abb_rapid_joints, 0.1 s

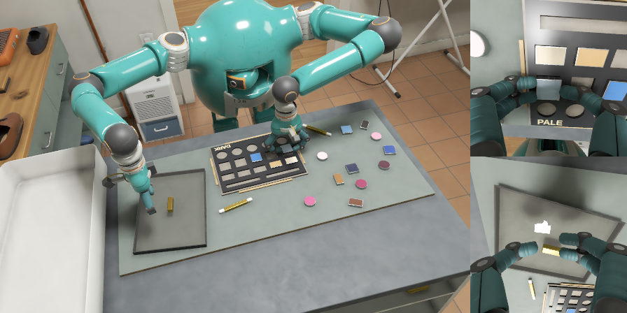R joints 105 82 -68 83 -81 97 17, 554 -383 86, 0 0 -100, -99 -16 0, 27, tips 0 -23 129, 12 21 130, -12 22 130. L joints 126 49 -90 109 -76 77 -5, 435 34 24, 0 1 -100, 1 -100 -1, 28, tips 0 23 129, 12 -22 130, -12 -22 130. Torso joints 401. Base. Camera 1187 -213 877, -67 8 -74, 22 97 -10
T_ROB_R: MoveAbsJ [104.9,81.9,-68.1,82.9,-81.1,96.7,17.2], vmax, fine, tool0;
T_ROB_R: g_MoveTo 27.5;
T_ROB_R: Set_thumb [0.0,-22.9,129.1];
T_ROB_R: Set_index [11.5,21.5,130.3];
T_ROB_R: Set_middle [-11.5,21.8,130.4];
T_ROB_L: MoveAbsJ [125.9,48.5,-90.2,108.9,-76.3,77.5,-4.7], vmax, fine, tool0;
T_ROB_L: g_MoveTo 28.0;
T_ROB_L: Set_thumb [0.0,22.6,129.1];
T_ROB_L: Set_index [11.5,-22.4,130.3];
T_ROB_L: Set_middle [-11.5,-22.4,130.4];
Set_torso [400.9];
Set_base [0.0,0.0,0.0];

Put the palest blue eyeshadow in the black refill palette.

T_ROB_R: Set_thumb [0.0,-22.1,129.2];
T_ROB_R: Set_index [11.5,20.9,130.2];
T_ROB_R: Set_middle [-11.5,21.7,130.3];
T_ROB_L: MoveAbsJ [125.7,48.5,-90.3,109.2,-76.7,77.3,-4.3], vmax, fine, tool0;
T_ROB_L: g_MoveTo 13.2;
T_ROB_L: Set_thumb [0.0,19.1,127.8];
T_ROB_L: Set_index [11.5,-18.7,129.0];
T_ROB_L: Set_middle [-11.5,-18.6,129.1];
Set_base [-0.1,0.2,0.0];
